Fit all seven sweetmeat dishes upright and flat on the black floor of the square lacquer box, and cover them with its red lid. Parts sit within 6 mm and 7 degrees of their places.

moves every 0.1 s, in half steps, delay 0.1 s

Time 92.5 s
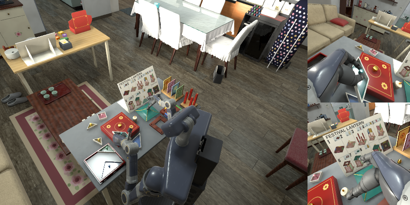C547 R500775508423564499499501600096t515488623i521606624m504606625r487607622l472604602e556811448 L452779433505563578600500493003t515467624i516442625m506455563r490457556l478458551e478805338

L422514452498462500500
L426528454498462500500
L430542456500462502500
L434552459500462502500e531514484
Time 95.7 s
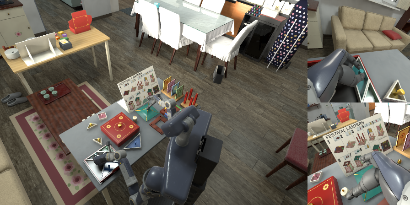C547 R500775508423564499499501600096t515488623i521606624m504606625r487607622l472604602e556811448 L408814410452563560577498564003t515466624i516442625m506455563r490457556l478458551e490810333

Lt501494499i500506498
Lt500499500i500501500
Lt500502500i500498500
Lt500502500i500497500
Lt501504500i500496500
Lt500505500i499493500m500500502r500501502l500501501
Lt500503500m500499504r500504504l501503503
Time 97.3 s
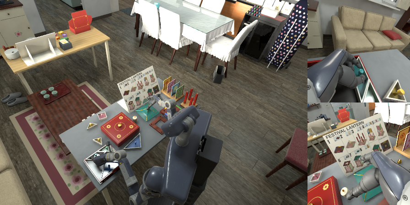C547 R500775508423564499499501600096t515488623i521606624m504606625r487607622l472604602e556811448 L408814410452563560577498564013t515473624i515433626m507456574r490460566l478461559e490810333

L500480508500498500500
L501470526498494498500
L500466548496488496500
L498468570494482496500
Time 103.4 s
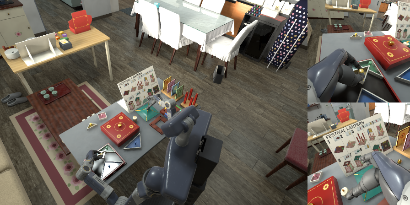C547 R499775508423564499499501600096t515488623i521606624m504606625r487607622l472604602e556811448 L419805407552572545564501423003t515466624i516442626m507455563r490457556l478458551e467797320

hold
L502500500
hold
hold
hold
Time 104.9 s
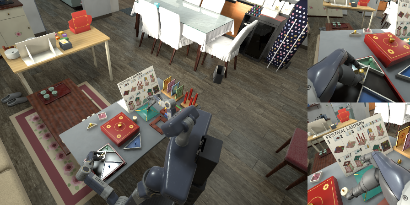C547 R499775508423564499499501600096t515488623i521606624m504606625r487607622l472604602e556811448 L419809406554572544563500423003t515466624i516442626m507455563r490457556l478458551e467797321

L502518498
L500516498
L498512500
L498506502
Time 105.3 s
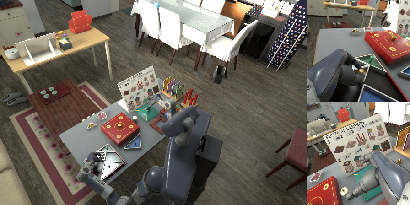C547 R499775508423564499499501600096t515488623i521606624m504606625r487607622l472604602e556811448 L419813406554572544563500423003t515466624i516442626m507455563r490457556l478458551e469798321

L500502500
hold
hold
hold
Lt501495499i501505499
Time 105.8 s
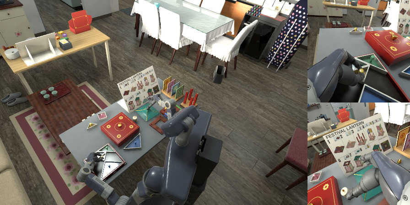C547 R499775508423564499499501600096t515488623i521606624m504606625r487607622l472604602e556811448 L418814407554572544563500423003t515466624i516442626m507455563r490457556l478458551e469798321

Lt499500500i500501500
Lt500502500i500499500
Lt500503500i499497500
Lt500503500i499496500
Lt500506500i499492499m500500502r500501502l500501501
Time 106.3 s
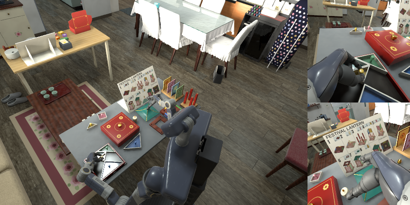C547 R499775508423564499499501600096t515488623i521606624m504606625r487607622l472604602e556811448 L418814407554572544563500423006t515469624i516440626m507455563r490457556l478458551e469798321

Lt500503500i500494499m500502506r500504504l501503503
Lm500501504r500501505l501503504
Li500499500m500501507r500501503l500501504
Lr500500506l500500503
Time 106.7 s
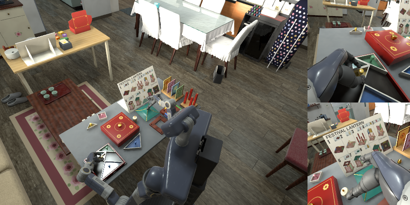C547 R499775508423564499499501600096t515488623i521606624m504606625r487607622l472604602e556811448 L418814407554572544563500423013t515473624i515434625m507456568r490460559l478460553e469798321

Lm499500505
Lr500501505l501500502
Lm500500502r500500502
Ll500500502
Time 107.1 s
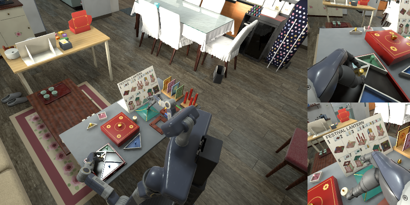C547 R499775508423564499499501600096t515488623i521606624m504606625r487607622l472604602e556811448 L418814407554572544563500423013t515473624i515433625m506456573r490460565l478460557e469798321

Lm500500501l500500502
L502496500
L506488500
L518478507500498500500
L537472518
L559472531502496498500
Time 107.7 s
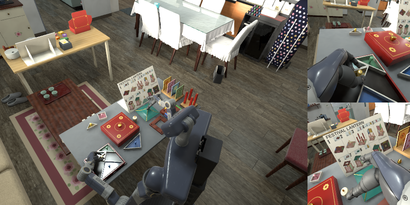C547 R499775508424564499499501600096t515488623i521606624m504606625r487607622l472604602e556811448 L420812407553572544564500423013t515473624i515433625m506457574r490460566l478460559e469799321

L574476540502496498500
L582480544502496498500e534522506
L586486544502494498500
L586492544502494498500
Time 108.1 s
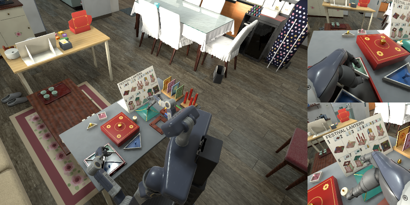C547 R500775508423564499499501600096t515488623i521606624m504606625r487607622l472604602e556811448 L435807416553571546566500425013t515473624i515433625m506457574r490460566l478460559e476803323

L588496546502494498500
L588500546502494498500
L586504546502496498500
L586508544502496498500
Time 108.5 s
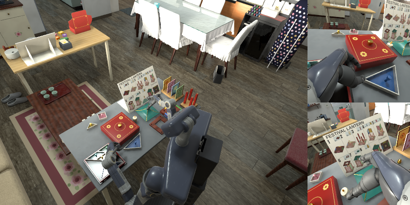C547 R500775508423564499499501600096t515488623i521606624m504606625r487607622l472604602e556811448 L453806426551570550570500428013t515473624i515433625m506457574r490460566l478460559e486808326

L586510544502494498500
L580512540502494498500
L566516533502496498500
L547516524
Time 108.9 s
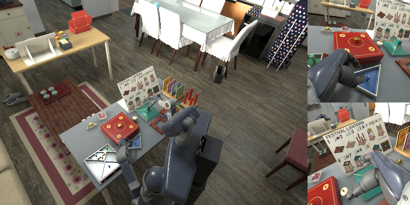C547 R500775508423564499499501600096t515488623i521606624m504606625r487607622l472604602e556811448 L470807435550568553572500431013t515473624i515433625m506457574r490460566l478460559e495812329

L525514511
L510508502
hold
hold
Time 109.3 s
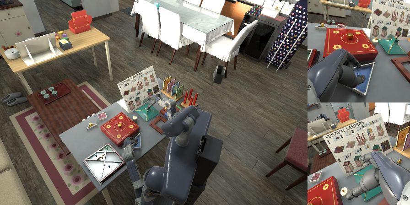C547 R500775509423564499499501600096t515488623i521606624m504606625r487607622l472604602e556811448 L478811440550568554573500432013t515473624i515433625m506457574r490460566l478460559e499812330

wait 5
L500506496502498500500
L502514494
L502518496
L502520496502500500500t500495500i500504500
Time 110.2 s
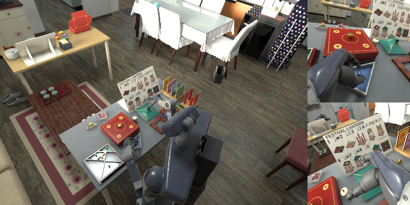C547 R500775509423564499499501600096t515488623i521606624m504606625r487607622l472604602e556811448 L478812440550567555574501432013t515473624i515433625m506457574r490460566l478460559e502813329

L502518498
L500512498t500495500i500505500
L500506498t500495500i500505500
Lt500496500i500505500
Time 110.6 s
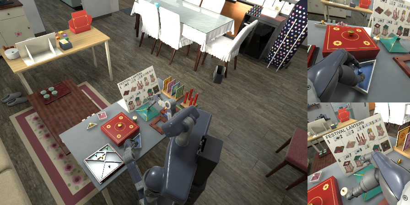C547 R500775509423564499499501600096t515488623i521606624m504606625r487607622l472604602e556811448 L478816440550567555574501432007t515468624i515437625m506457574r490460566l478460559e506813329

Lt500495500i501505500
Lt500499499i500502499
Lt500493497i501508497m500500499r500500499
Lt501487495i502513495m500500497r500500497l501500498
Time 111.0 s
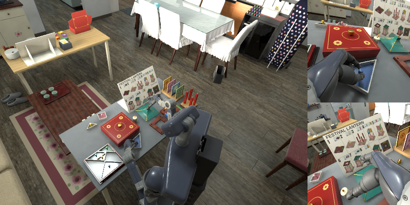C547 R500775509423564499499501600096t515488623i521606624m504606625r487607622l472604602e556811448 L478816440550567555574501432003t515466625i516439626m506456574r490460566l478460559e506813329

Lt502484494i503516494
Lm500500497r500500497l501500497
L500494498t502485495m500500497r500500497
L500486496i502515495m500500497l500500498
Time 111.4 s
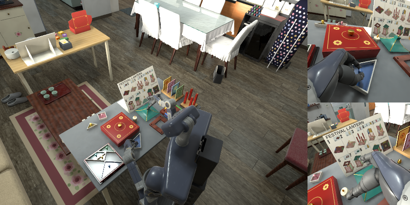C547 R500775509423564499499501600096t515488623i521606624m504606625r487607622l472604602e556811448 L478816440550567555574501432001t515465624i516441625m506456571r490460563l479460557e506813329

L494468492500494500500m500500497r500500497l500500498
L487446485500486500500
L477428477500478500500m500500497r500499497l500499498
L470414468500470500500e462494500
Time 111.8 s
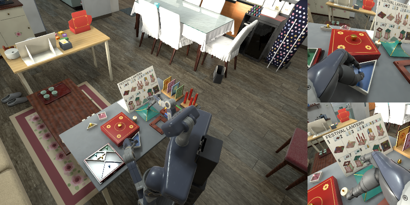C547 R500775509423564499499501600096t515488623i521606624m504606625r487607622l472604602e556811448 L476808438546567559578501438001t515465624i516441625m506456568r490460560l479460554e504813329

L464406464500466500500m500500497r500499498l500499498
L462404464500464500500
L464406466500464500500m500499497r500499498l500499498
L464406466500464500500
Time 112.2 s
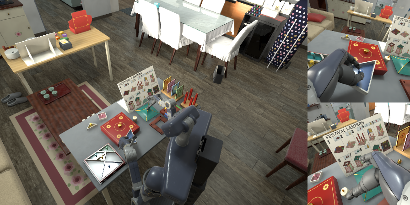C547 R500775508423564499499501600096t515488623i521606624m504606625r487607622l472604602e556811448 L467788431529567569592501460001t515465624i516441625m506456565r490459557l478459552e493811331

L458414462500464500500
L450432455500464500500r499498499
L439456447500464500500e454476508
L429478440500466500500
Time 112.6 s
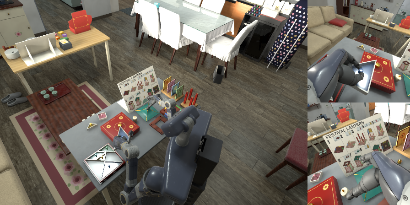C547 R499775509423564499499501600096t515488623i521606624m504606625r487607622l472604602e556811448 L456771422509566574599501487002t515465624i516441625m506455563r490457556l478458551e476804337

L423494436500464500500
L423502436500464500500
L429518440500464500500
L435538445498464500500
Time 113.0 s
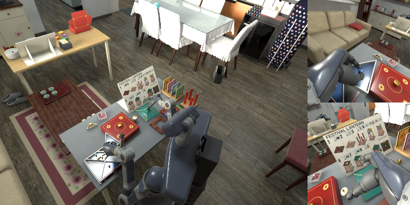C547 R500775508423564499499501600096t515488623i521606624m504606625r487607622l472604602e556811448 L438771409489566574599500514002t515465624i516441625m506455563r490457556l478458551e475804334

L444558453498464500500
L452576460500462502500e583532478
L456586462500462502500
L458588462500464500500
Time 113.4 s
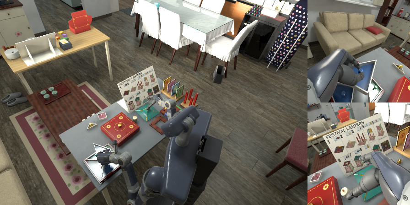C547 R500775508423564499499501600096t515488623i521606624m504606625r487607622l472604602e556811448 L425785399469567568591500541002t515465624i516441625m506455563r490457556l478458551e488810330

L462584466500468500500
L465574472500472502500
L475556481500478502500
L489536487500488500500
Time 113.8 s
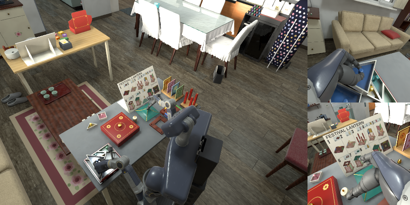C547 R500775508423564499499501600096t515488623i521606624m504606625r487607622l472604602e556811448 L416802392455567559580501560002t515465624i516441625m506455563r490457556l478458551e504813329

L496518494500494500500
hold
hold
L502498498
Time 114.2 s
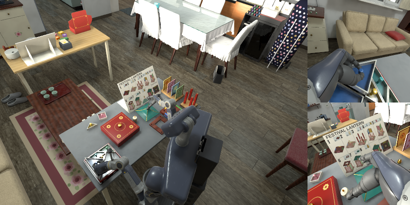C547 R500775508423564499499501600096t515488623i521606624m504606625r487607622l472604602e556811448 L415806391452566557577501564002t515465624i516441625m506455563r490457556l478458551e506813329

hold
L502500498
L502504498498498504500
L502508496
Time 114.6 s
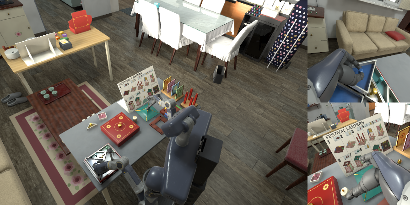C547 R500775508423564499499501600096t515488623i521606624m504606625r487607622l472604602e556811448 L415806391452566557577501564002t515465624i516441625m506455563r490457556l478458551e506813329

L502508498498500502500
L502508498
L502510498
L502510498
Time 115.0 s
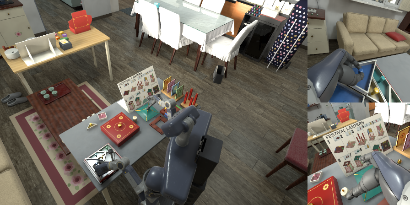C547 R500775508423564499499501600096t515488623i521606624m504606625r487607622l472604602e556811448 L415808391451567556577503564002t515465624i516441625m506455563r490457556l478458551e509813329

hold
hold
hold
L500508498
L498520496500500502500
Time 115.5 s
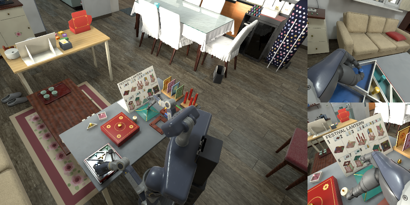C547 R500775508423564499499501600096t515488623i521606624m504606625r487607622l472604602e556811448 L415809391451567556577503564002t515465624i516441625m506455563r490457556l478458551e510813329

L500520496
L500512496
L500506496
hold
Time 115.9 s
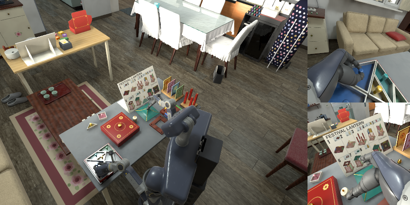C547 R500775508423564499499501600096t515488623i521606624m504606625r487607622l472604602e556811448 L414813391450566556577504564002t515465624i516441625m506455563r490457556l478458551e513813330

hold
hold
L500500498t501493498i501508498
Lt499500500i500501500
Lt500501500i500498500
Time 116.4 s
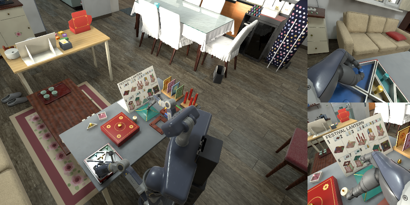C547 R500775508423564499499501600096t515488623i521606624m504606625r487607622l472604602e556811448 L414814390450566556577504564003t515465624i516441626m506455563r490457556l478458551e513813330

Lt500502500i500497500
Lt500503500i499496500
Lt500505500i499495500m500500502r500501502l500501501
Lt500505500m500503504r501504504l501503503
